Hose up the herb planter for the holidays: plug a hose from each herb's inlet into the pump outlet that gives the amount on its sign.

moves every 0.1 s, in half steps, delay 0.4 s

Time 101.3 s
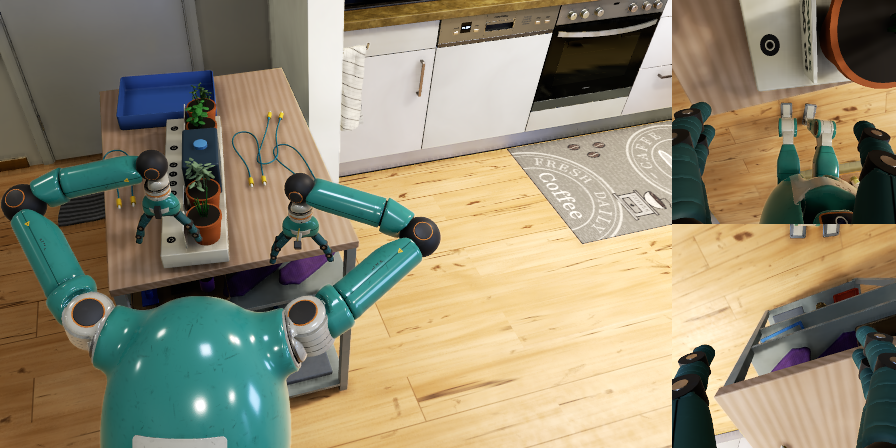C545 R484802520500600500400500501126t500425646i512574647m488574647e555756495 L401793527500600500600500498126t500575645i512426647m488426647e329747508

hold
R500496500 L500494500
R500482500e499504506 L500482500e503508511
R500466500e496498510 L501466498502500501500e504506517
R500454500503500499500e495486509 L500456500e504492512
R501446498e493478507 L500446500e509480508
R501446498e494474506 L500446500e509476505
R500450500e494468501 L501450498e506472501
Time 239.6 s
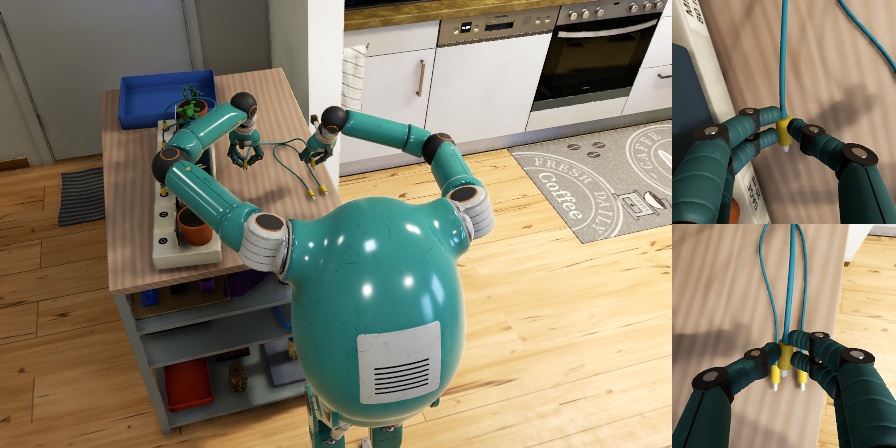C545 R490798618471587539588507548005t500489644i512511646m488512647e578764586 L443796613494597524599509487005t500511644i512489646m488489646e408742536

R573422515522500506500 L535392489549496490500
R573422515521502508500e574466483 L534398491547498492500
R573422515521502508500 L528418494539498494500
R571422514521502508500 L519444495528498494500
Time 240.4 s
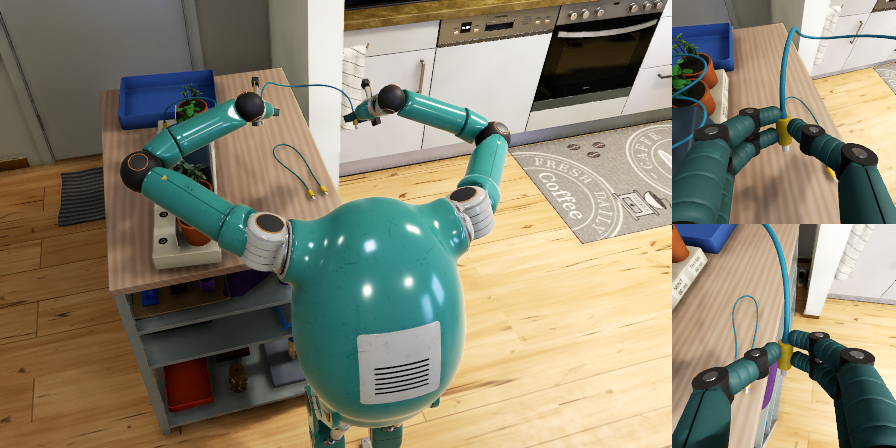C545 R522764625463567565588502547005t500489644i512511646m488512647e611752583 L457751610503559581600501496005t500511644i512489646m488489646e397729517

R517482503
hold
hold
hold
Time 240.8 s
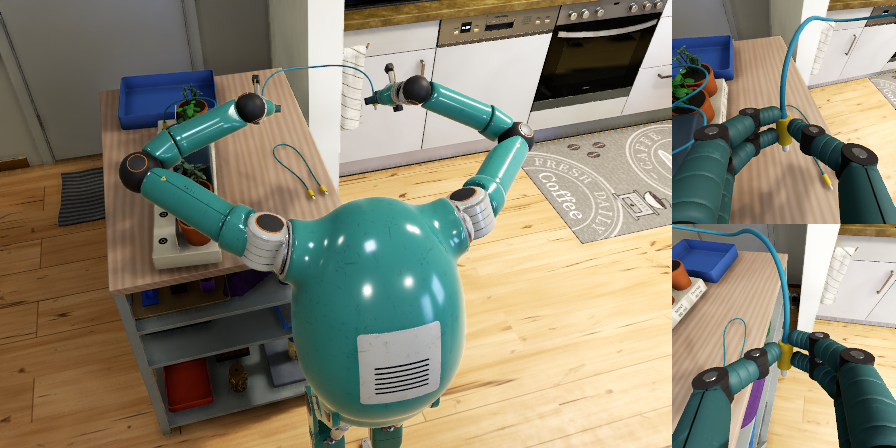C545 R535750628461556573588500547005t500489644i512511646m488512647e626747576 L457749610503556583600500496005t500511644i512489646m488489646e397729516

hold
hold
B499501498
B497504491
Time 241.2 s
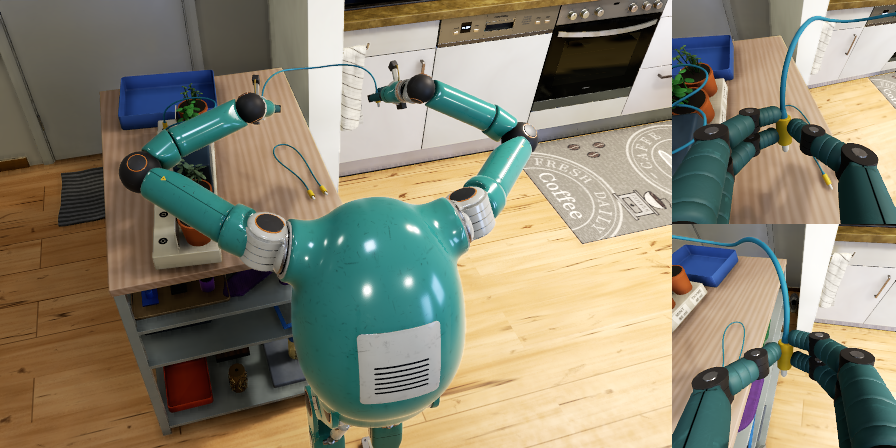C545 R536749628461556573588500547005t500489644i512511646m488512647e627746575 L457749610503556583600500496005t500511644i512489646m488489646e397729516

B494509481
B491513471
B489518462
B486522453
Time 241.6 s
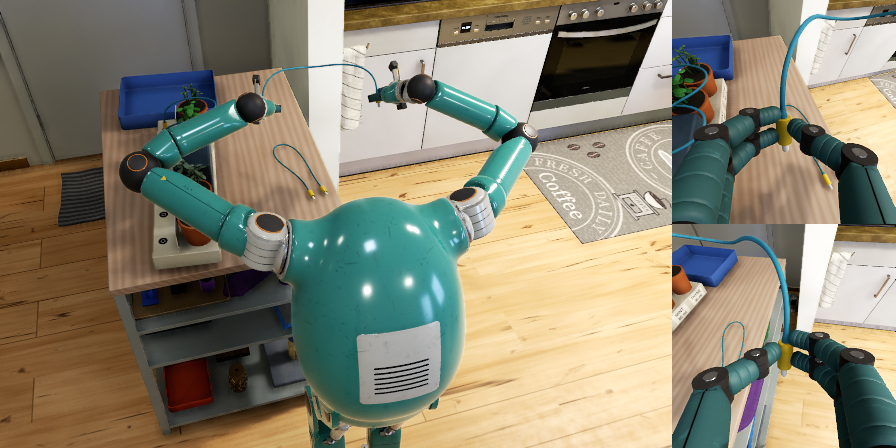C545 R536749628461556573588500547005t500489644i512511646m488512647e627746575 L458749610504556583600500496005t500511644i512489646m488489646e397729516

B484526445
B482529438
B480532432
B479535427
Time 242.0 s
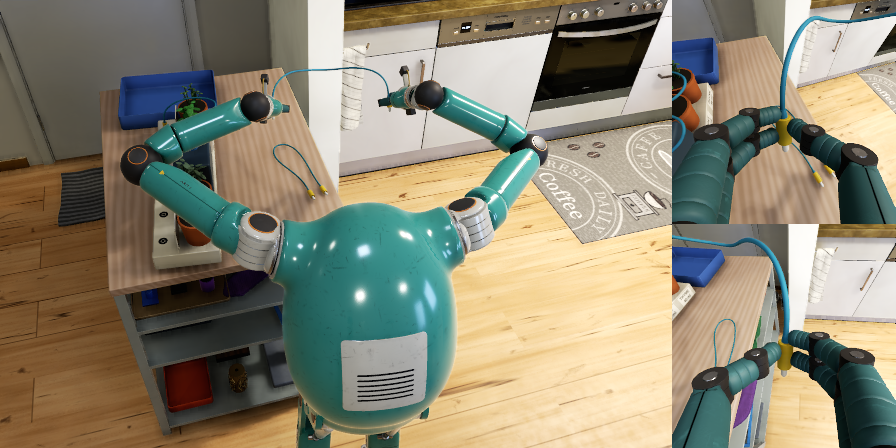C545 R545749621468556577592500538005t500489644i512511646m488512647e630746563 L465749611511556582599500486005t500511644i512489646m488489646e396729522

B478537423
B478539420
B477539418
B477539418
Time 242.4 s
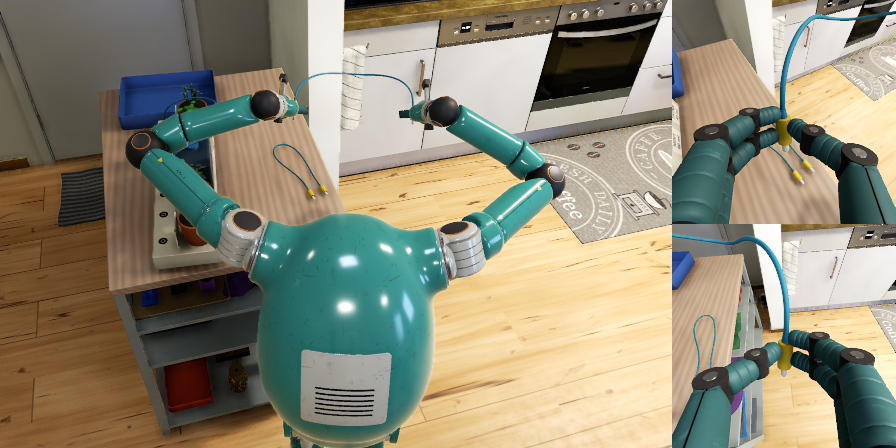C545 R563749603485556582598500518005t500489644i512511646m488512647e633746524 L483749610529556578594500465005t500511644i512489646m488489646e396729539

B477539418
B478538421
R499502502498502499500 B479536424
B480533429
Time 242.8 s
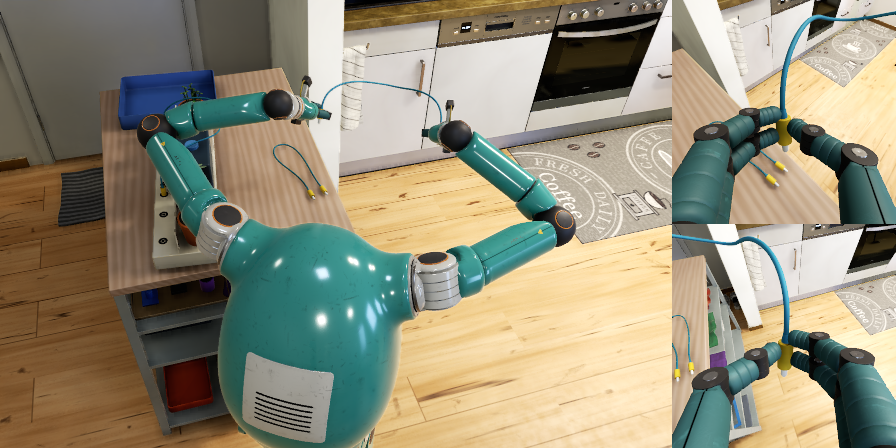C545 R576749582503556583600500496005t500489644i512511646m488512647e629746495 L499749606545556570584500446005t500511644i512489646m488489646e399729553

B481531434
B483527441
B485524449
R502500501 B487520458
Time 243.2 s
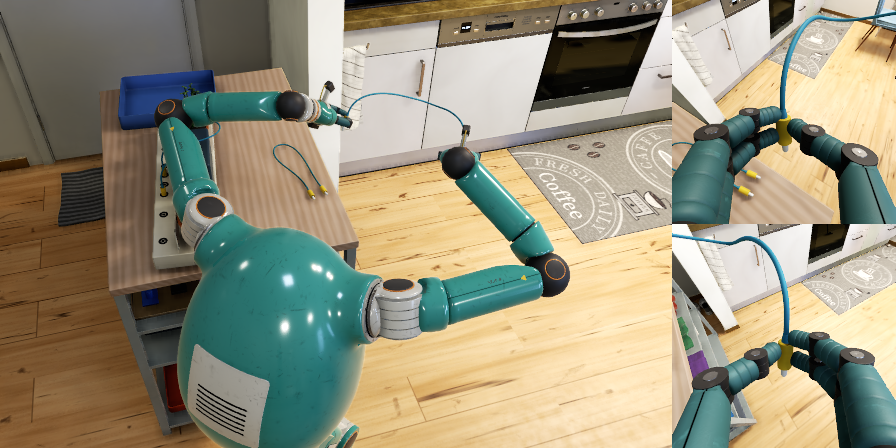C545 R584749556523556580596500473005t500489644i512511646m488512647e616746459 L515749597560556557569500428005t500511644i512489646m488489646e406729569

B490516466
B493511476
B496506486
B497502494
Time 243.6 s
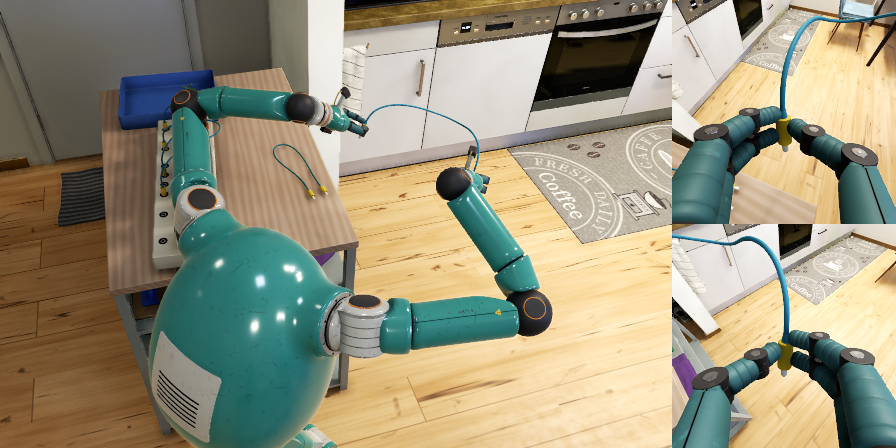C545 R587749536536556575590500457005t500489644i512511646m488512647e600746434 L526749588568556547556500417005t500511644i512489646m488489646e414729580

B495501495
B489503490
B482505483
B474507476
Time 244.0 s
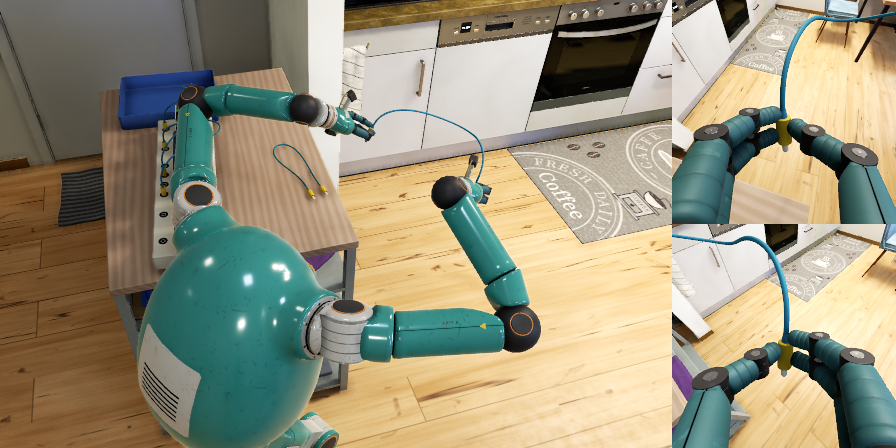C545 R587749529541556572587500451005t500489644i512511646m488512647e593746425 L529749585571556542551500414005t500511644i512489646m488489646e418729584

B467509469
B461511463
R498498499501500498500 B456513457
B450515452
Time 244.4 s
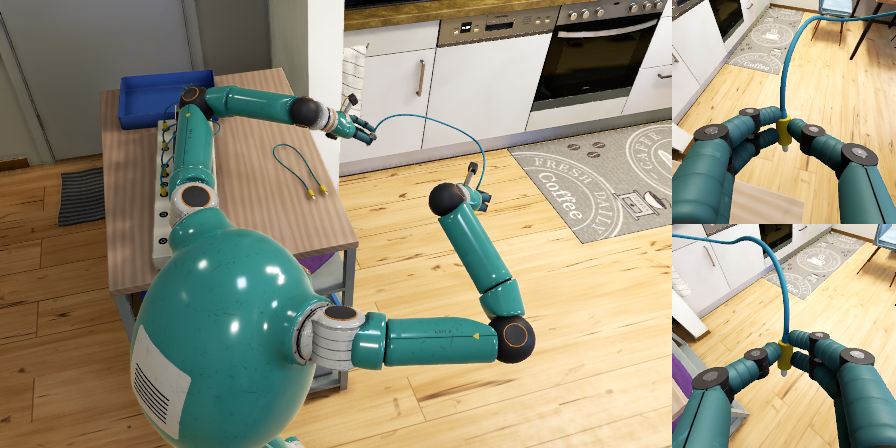C545 R585749522543556571585500448005t500489644i512511646m488512647e588746418 L530749579573556539548500412005t500511644i512489646m488489646e418729583

B445516448
B441518444
B438519440
B436520437
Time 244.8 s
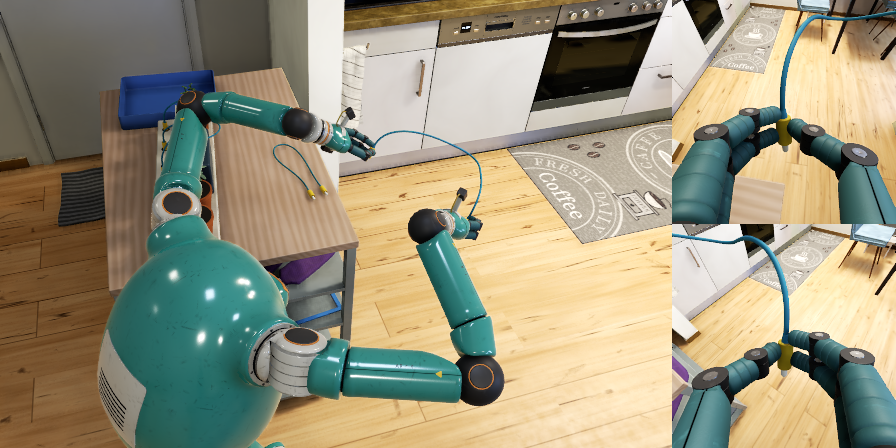C545 R577749497551556565579500438005t500489644i512511646m488512647e569746397 L528749561577556531537500407005t500511644i512489646m488489646e417729579

B433521435
B431522434
B430522433
B430522433
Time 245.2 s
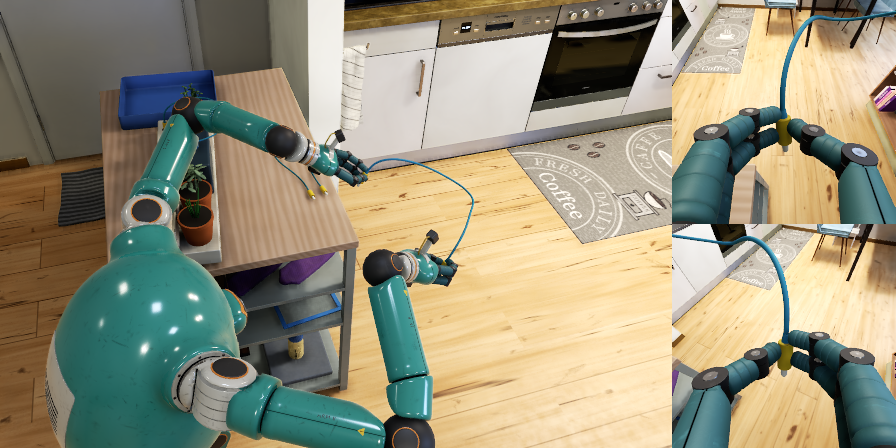C545 R559749464562556556567500426005t500489644i512511646m488512647e535746367 L522749535581556517521500402005t500511644i512489646m488489646e415729572

B431522433
B433521434
B434520436
B437520439
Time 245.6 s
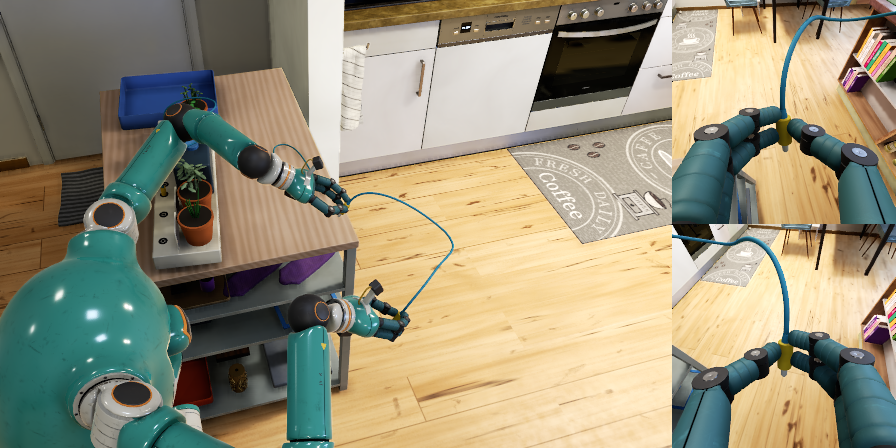C545 R527749426573556541549500413005t500489644i512511646m488512647e476746334 L507749504583556499499500400005t500511644i512489646m488489646e411729562

B440519443
B444517446
L503502502 B449515450
B454513455
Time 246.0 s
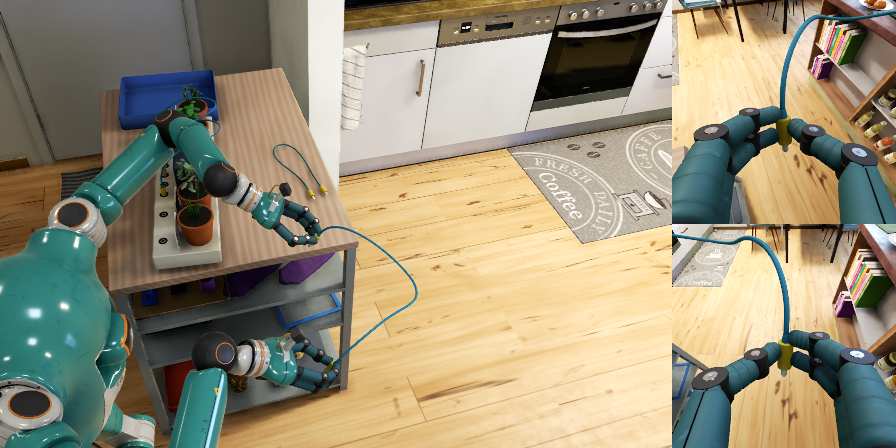C545 R498749403578556528534500406005t500489644i512511646m488512647e439746322 L491749483581556485482500402005t500511644i512489646m488489646e407729557

B459511461
B465510467
B472508473
B479506480
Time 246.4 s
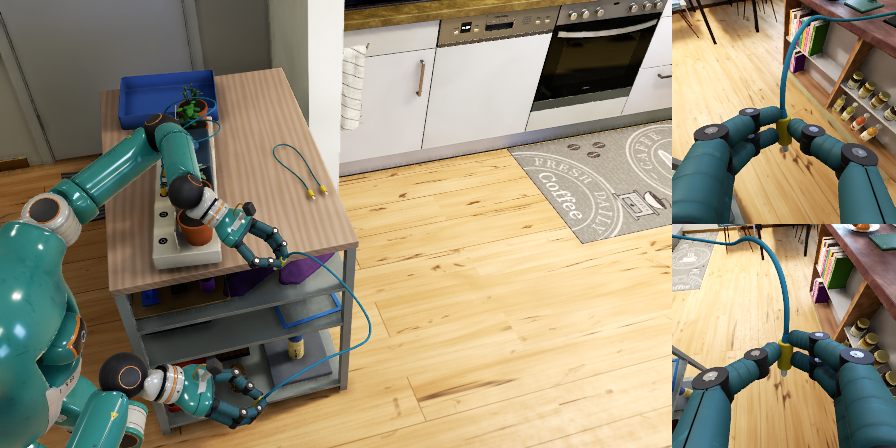C545 R468749386582555515518500402005t500489644i512511646m488512647e395746315 L474749466578556472466500406005t500511644i512489646m488489646e402729552

B486504486
B492502493
hold
hold
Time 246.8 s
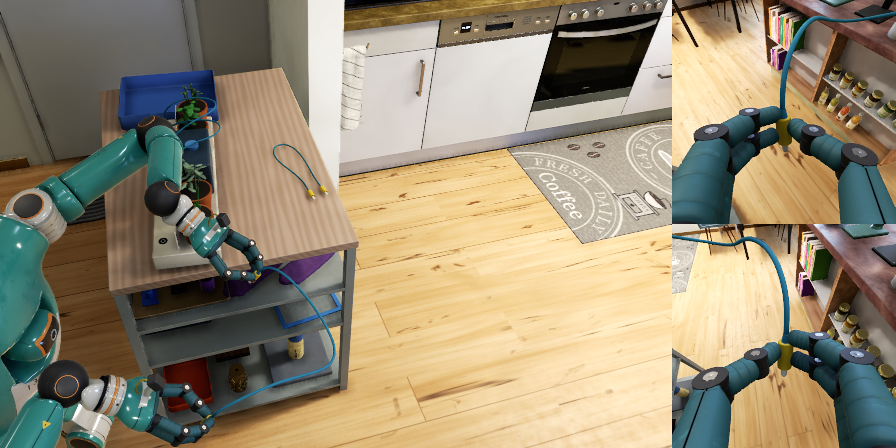C545 R448749379583555507509500400005t500489644i512511646m488512647e367746315 L462749458575556465458500409005t500511644i512489646m488489646e399729550

hold
hold
hold
hold
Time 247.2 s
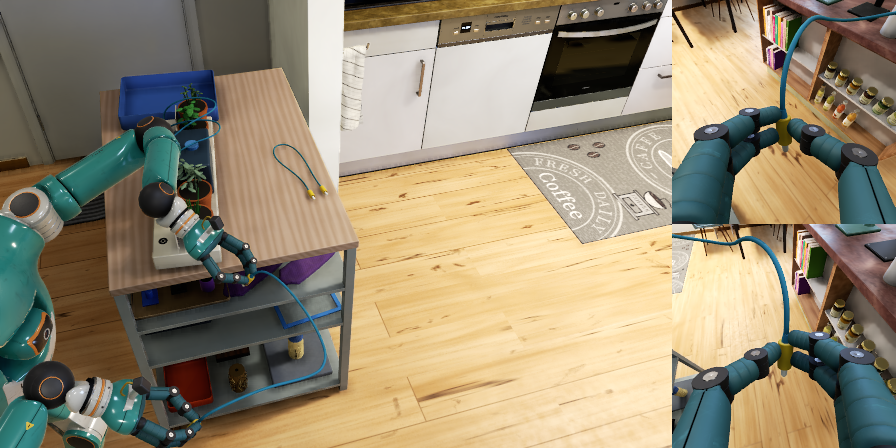C545 R445749377583556506507500400005t500489644i512511646m488512647e360746315 L460749456574556464456500410005t500511644i512489646m488489646e398729549

B495503503
B487508509
B478514515
B469519519
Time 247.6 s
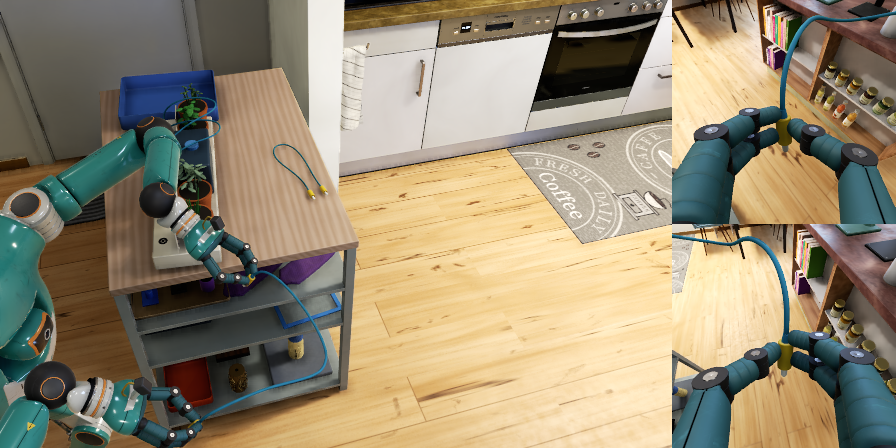C545 R445749377583556506507500400005t500489644i512511646m488512647e360746315 L460749456574556464456500410005t500511644i512489646m488489646e398729549

B462524524
B455527528
B450530532
B446532535
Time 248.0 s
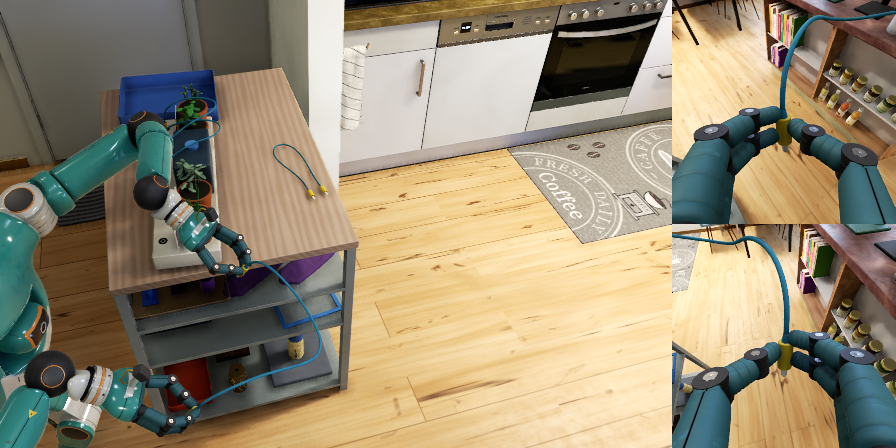C545 R441749389583556509511500401005t500489644i512511646m488512647e358746324 L452749468576556467460500408005t500511644i512489646m488489646e386729559

B443534537
B442535537
B442535537
B443534536
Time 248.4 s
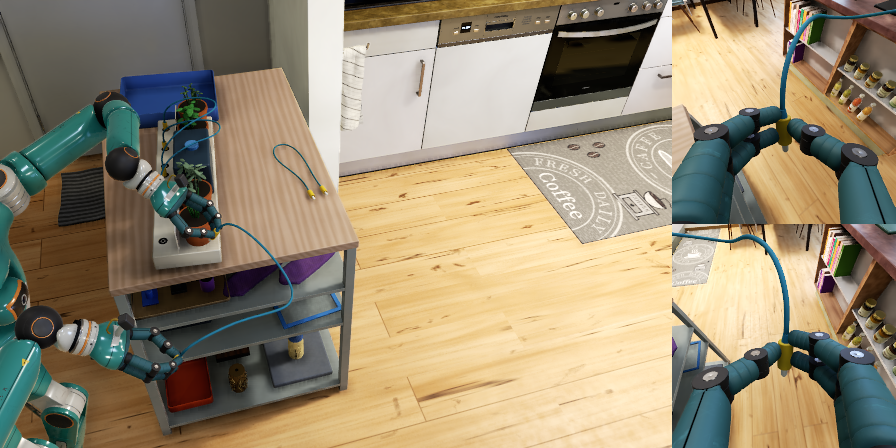C545 R429749413582556516519500402005t500489644i512511646m488512647e353746339 L434749493578556473467500406005t500511644i512489646m488489646e366729576

B446532535
B450529532
B456526528
B462523524
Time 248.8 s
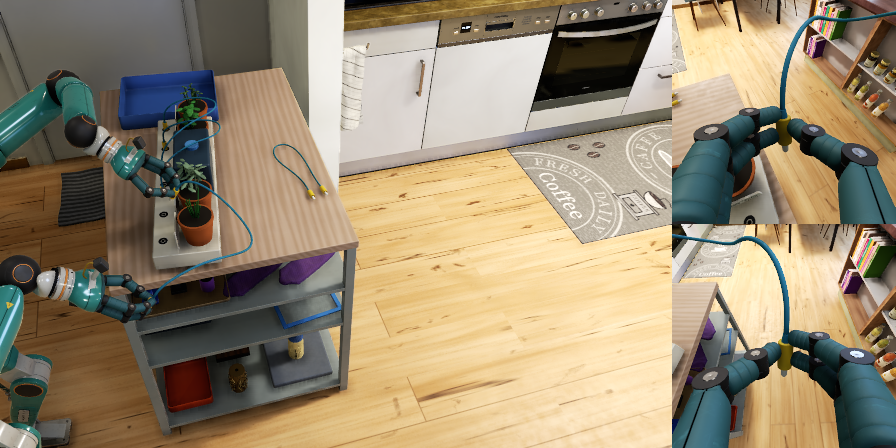C545 R409749446579556524530499404005t500489644i512511646m488512647e342746363 L406749526581556481478500403005t500511644i512489646m488489646e329729600

B470519520
B478514515
B486508509
hold
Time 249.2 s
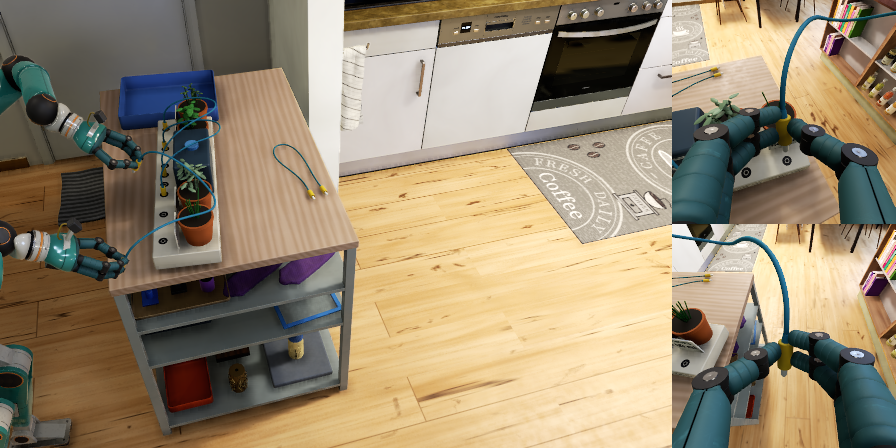C545 R390749471577556531538499408005t500489644i512511646m488512647e331746383 L379749550582556489487500401005t500511644i512489646m488489646e294729617

hold
hold
hold
hold
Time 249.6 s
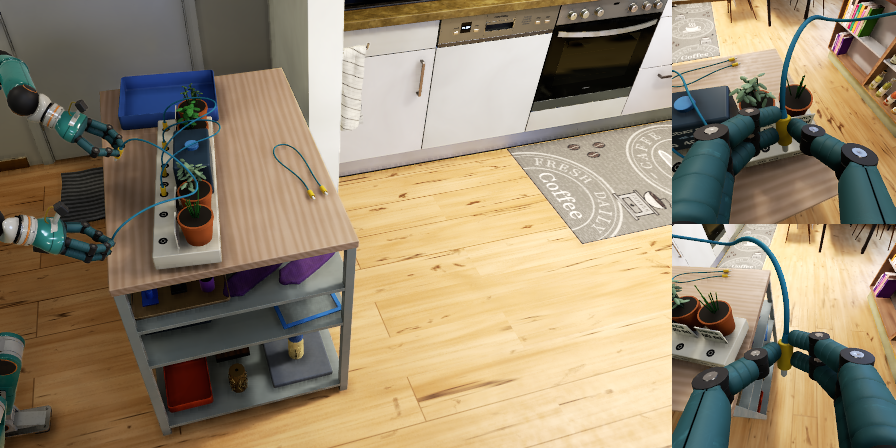C545 R381749481576556534542499409005t500489644i512511646m488512647e324746392 L367749560583556492491500400005t500511644i512489646m488489646e277729625

hold
hold
hold
hold
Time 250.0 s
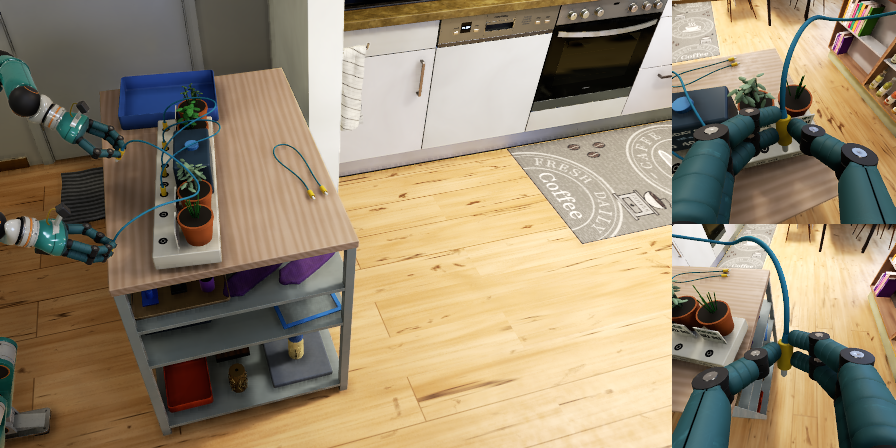C545 R382749480576556534542500409005t500489644i512511646m488512647e325746392 L368749559582556492490500400005t500511644i512489646m488489646e277729624

R500502504 L501502503
R504510524501500498500 L506512518501500498500
R510522549502498497500 L512526538500500496500
R515536578501496494500 L519542564500500493500
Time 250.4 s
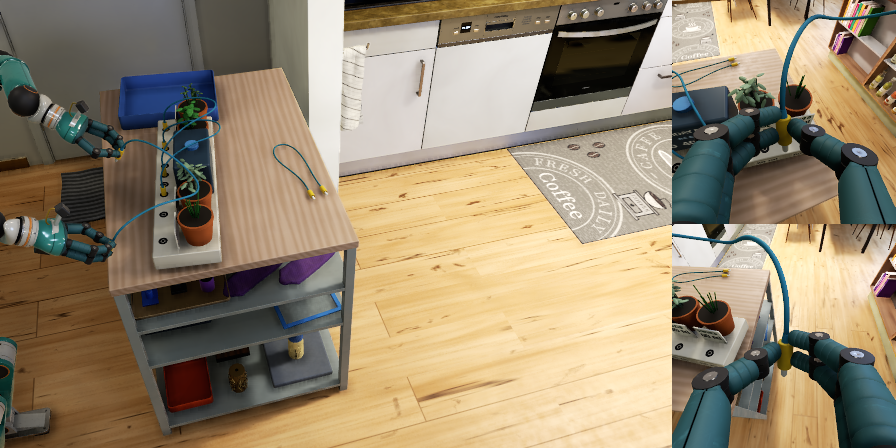C545 R382749480576556534542500409005t500489644i512511646m488512647e324746392 L368749559582556492490500400005t500511644i512489646m488489646e277729624

R517544598503496492500 L528552581500502488500
R518548608503496492500e537536584 L530558589500502488500
R520548609503496492500e532534586 L529558591502500489500
R521548607504496493500e525534589 L530558589503500488500
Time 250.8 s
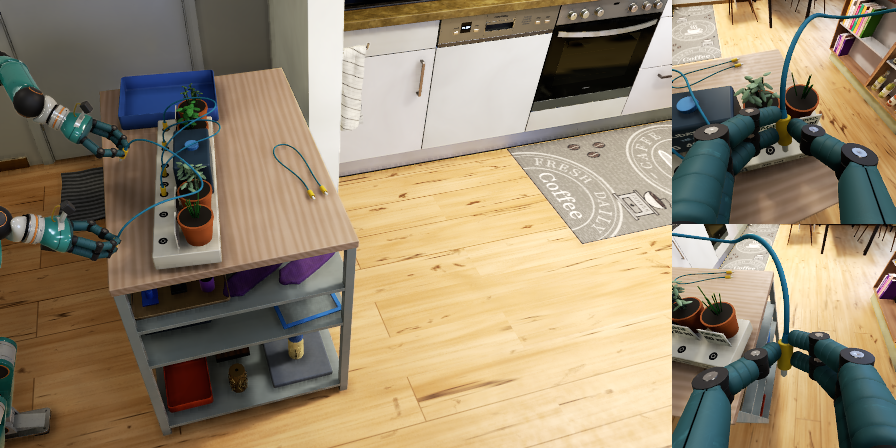C545 R384753489576554536543499410005t500489644i512511646m488512647e329750400 L371754566584554492491501400005t500511644i512489646m488489646e272732628

R520552609504496493500e518538589 L529560586501500487500
R520550609504496490500e512536587 L518562577501500479500
R515548601504496490500e506534581 L508564559502502473500
R508540571504496490500 L498554529503504476500e474568512
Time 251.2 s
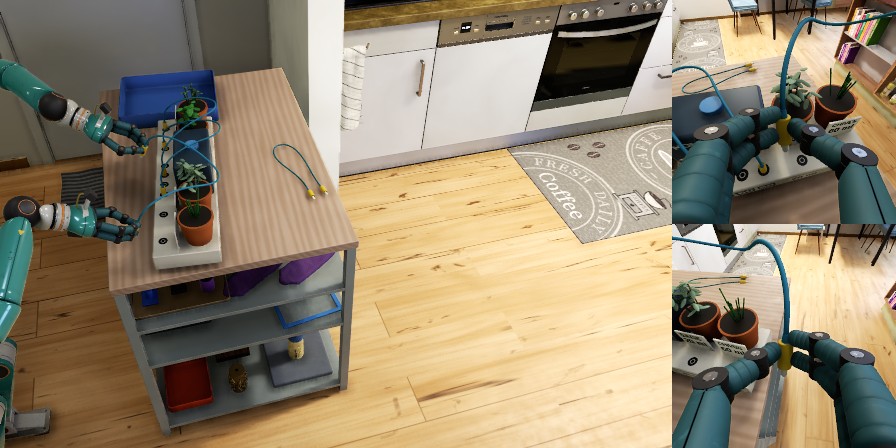C545 R387762510578549539545499411005t500489644i512511646m488512647e335756414 L377765583588548492490502401005t500511644i512489646m488489646e265736631

R502530539505494489500 L497534505503504480500e479586508
R497528520504494490500e489544510 L496526495503504483500e478618501
R497530517503496492500e487554513 L493530503503502483500e471640489
R498526522504496490500 L492530514502498482500e466640479
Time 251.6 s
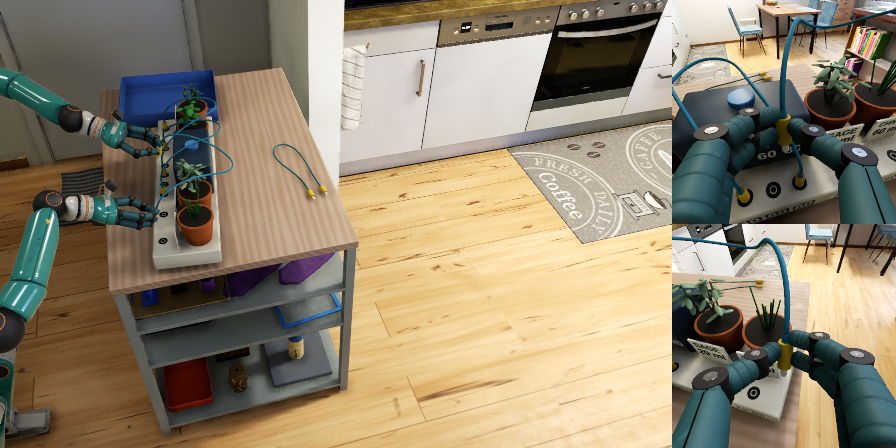C545 R391773532579544543548499412005t500489644i512511646m488512647e338764432 L380779598594534492489505401005t500511644i512489646m488489646e259743634

R494536525507494485500e482552510 L491534515501496479500e467650458
R487554525508492479500e464588508 L491542511502494478500e469674429
R484568523509490475500e448612508 L490550508504488479500e473680399
R486562519509492475500e445600508 L494542506502482485500e489658380
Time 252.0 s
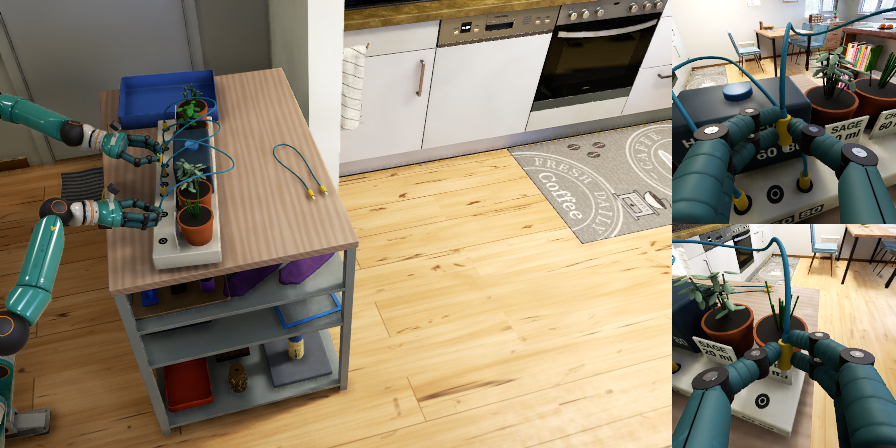C545 R390779538581536547551497414005t500489644i512511646m488512647e336774437 L378785599597520491489508401005t500511644i512489646m488489646e252773633

R489552514506494478500e448582508 L500532500503478492500e508634362
R490548513507494481500e447570510 L502530497500476496500e522618339
R495542509505496484500e454556507 L500528496500478496500e529592332
R496534502505496489500e464542506 L500526496501482498500e531564340
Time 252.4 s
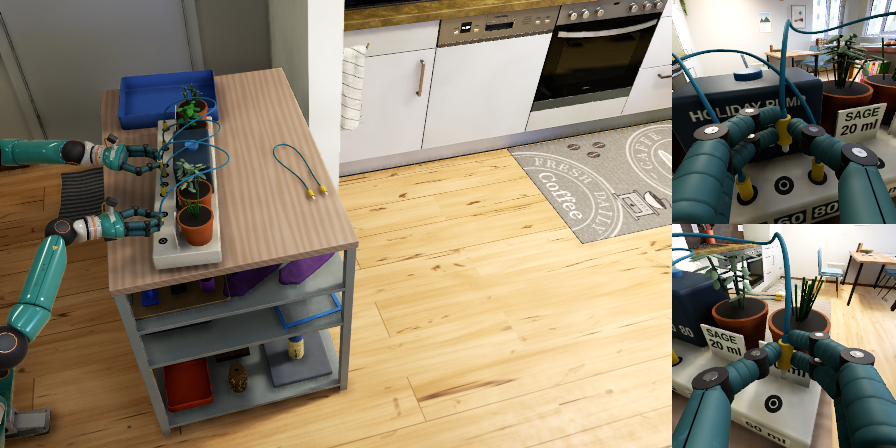C545 R387790543582520554556494417005t500489644i512511646m488512647e326794439 L376794602600507500499510401005t500511644i512489646m488489646e247807614

R498518499501498494500e477524502 L500518496501488498500e524534393
R500508500 L500510496500494500500
hold
hold
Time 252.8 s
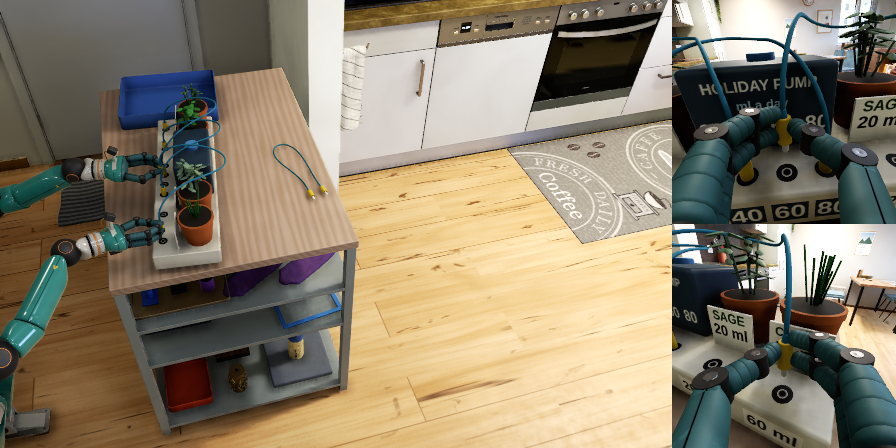C545 R386798545582509557557491419005t500489644i512511646m488512647e319804441 L376800603599505514513510401005t500511644i512489646m488489646e250824590

hold
hold
L501498498
R500500500 L503498499
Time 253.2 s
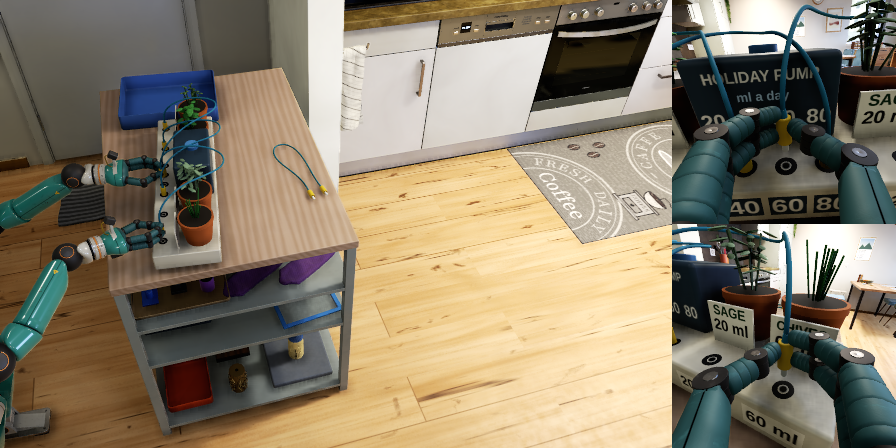C545 R386800545582508557558490419005t500489644i512511646m488512647e316807441 L376802602598506518517511402005t500511644i512489646m488489646e253828576

hold
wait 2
R498508499 L497508501e495502492
R497514498e483516504 L496516502501500498500e491504488
R496518500e477524507 L496522502e492506486
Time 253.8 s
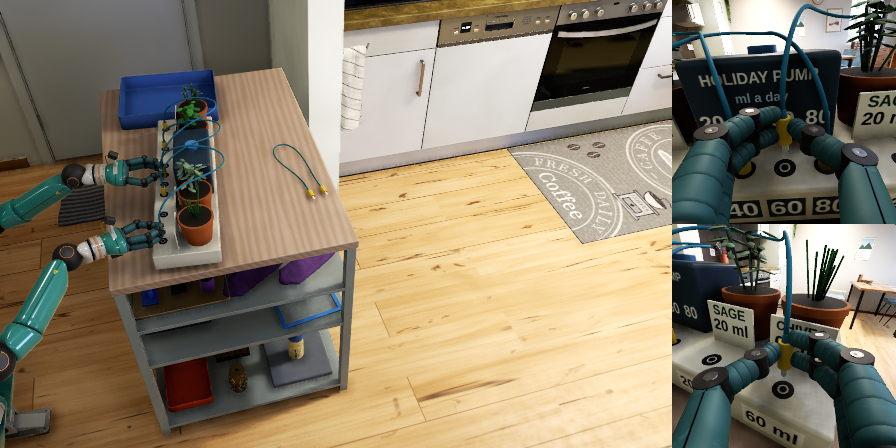C545 R386800545582508557557490419005t500489644i512511646m488512647e316807441 L376801602598506518517511402005t500511644i512489646m488489646e254828576

R498518499e479522508 L497522501501500498500e493506489
R500514500501500498500e485514505 L500518500e496504488
R500512500 L500512500e500502488
R499512502 L500510500e500502488
R500512500 L500512500e500502488
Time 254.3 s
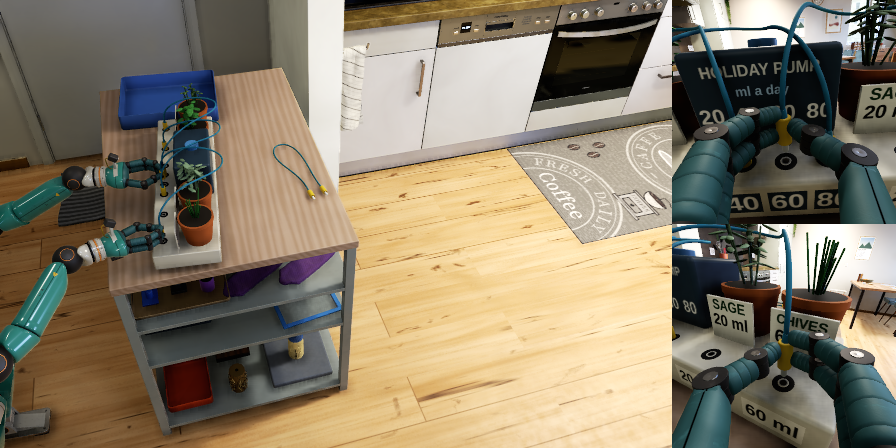C545 R385802545582508557557490419005t500489644i512511646m488512647e313810442 L376804602598505518517511402005t500511644i512489646m488489646e252829574

R500514500 L500512500e500502488
R500516500 L502512501e500502488
R500514500 L502512501
hold
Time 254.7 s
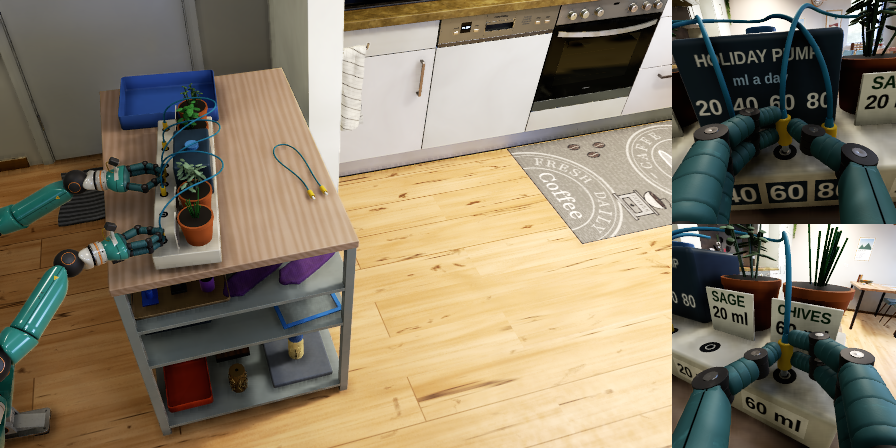C545 R385805545582506557557490419005t500490644i512511646m488513647e311812442 L376807602598504518517511402005t500511644i512489646m488489646e252830571

hold
hold
hold
R500512500 L502510501
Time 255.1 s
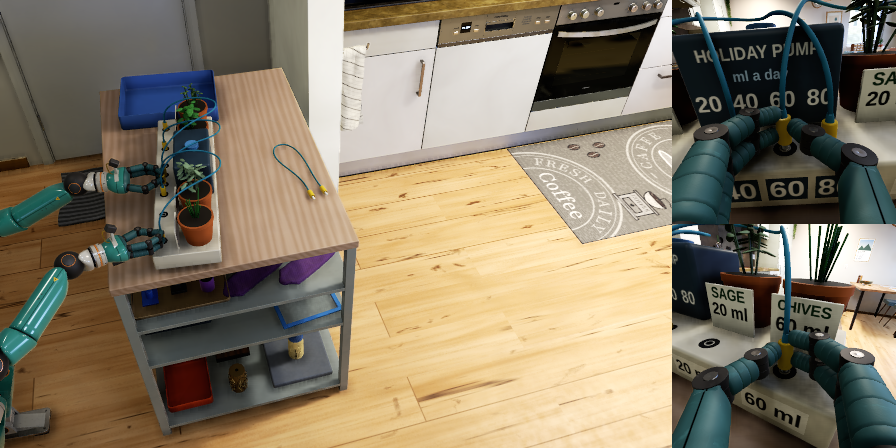C545 R385806545582506557557490419005t500490644i512511646m488513647e310812443 L376808602598503518517511402005t500511644i512489646m488489646e252830569

R500518500 L502514501501500503500e501502491
R500522500498500503500 L500518500e502502485
R501526498 L502522501500500504500e501502484
R502528497499502506500 L502526501t500473484i500522489m500524488
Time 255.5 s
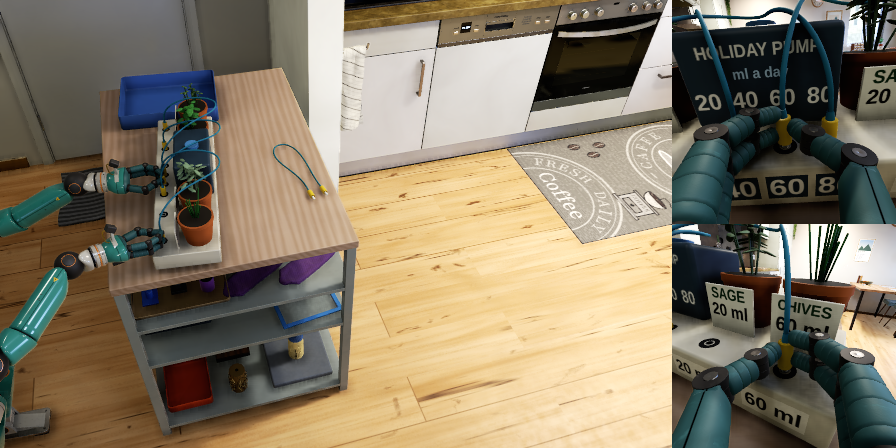C545 R385806545582506557557490419005t500490644i512511646m488513647e310812443 L375809602598504518517511402005t500511644i512489646m488489646e252830569

R502532497497502508500 L501530503497500508500t500477487i500519491m500521490
R502530497 L501534503t500480490i500516493m500518492
R502534497 L501534503t500484492i500513494m500515493
Lt500488495i500510496m500512496
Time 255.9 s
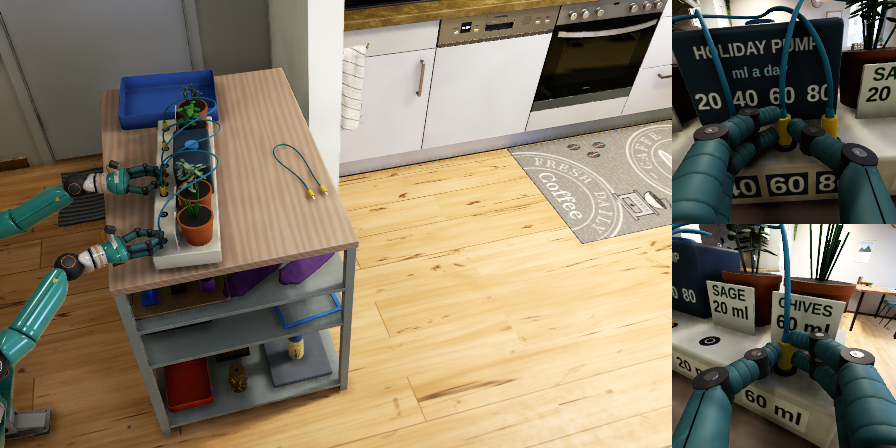C545 R385807545582506557557490419005t500490644i512511646m488513647e309813443 L375809602598503518517512402005t500511644i512489646m488489646e252830567

Lt500492497i500507497m500508497
L502528501497500508500t500496499i500504498m500505498
R502532497 Lt500498500i500503499m500504499
R503524499 L506514501498500503500
